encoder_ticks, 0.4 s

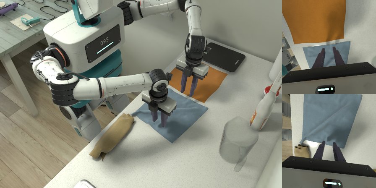R joints 112 20 -111 85 -65 76 -33, 496 -63 966, -1 9 -100, 100 2 -1, 34. L joints 109 35 -106 92 -72 81 -34, 496 150 965, 0 -8 -100, 100 4 0, 34. Torso joints 339. Base. Camera 864 -595 1837, -44 51 -74, 77 64 -3
3321,2277,790,3011,1309,2912,1676,34,3290,2442,839,3089,1231,2966,1658,34,339,0,0,2048

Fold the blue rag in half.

3317,2274,792,3002,1305,2913,1657,34,3291,2447,839,3101,1231,2965,1664,34,339,0,0,2048
